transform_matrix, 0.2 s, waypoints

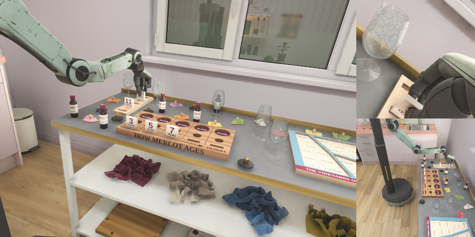R 766 -331 63, 6 -2 -100, 94 -33 6, 6, tips 20 42 148, 31 68 149, 8 67 149, -13 49 75. Base. Camera -503 -514 436, 92 -3 -38, 0 -100 8
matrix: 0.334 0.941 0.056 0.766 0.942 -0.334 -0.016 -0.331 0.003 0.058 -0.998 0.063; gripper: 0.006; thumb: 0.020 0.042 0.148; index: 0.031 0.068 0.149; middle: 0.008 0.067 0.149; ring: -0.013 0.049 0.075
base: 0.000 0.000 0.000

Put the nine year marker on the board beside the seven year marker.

matrix: 0.334 0.941 0.055 0.766 0.943 -0.334 -0.016 -0.331 0.004 0.057 -0.998 0.090; gripper: 0.000; thumb: 0.022 0.064 0.140; index: 0.029 0.058 0.146; middle: 0.007 0.056 0.145; ring: -0.013 0.049 0.072
